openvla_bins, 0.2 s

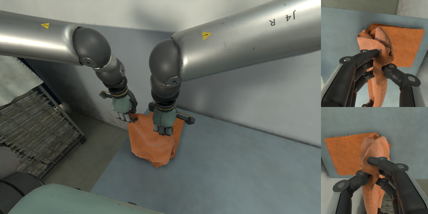R 20 87 455, 3 63 77, -38 72 -58, 3, tips 0 -11 144, 23 -4 143, 0 10 147, -23 0 146. L -130 45 496, 4 63 77, 37 -73 58, 5, tips 0 17 144, 23 0 145, 0 -6 147, -23 0 144. Base. Head 12 45. Camera 693, 0 -71 -71

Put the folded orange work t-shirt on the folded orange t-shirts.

131 127 140 127 128 128 0 128 128 128 128 128 128 128 128 128 128 128 128 132 127 140 127 128 128 0 128 128 128 128 128 128 128 128 128 128 128 128 128 128 128 128 128
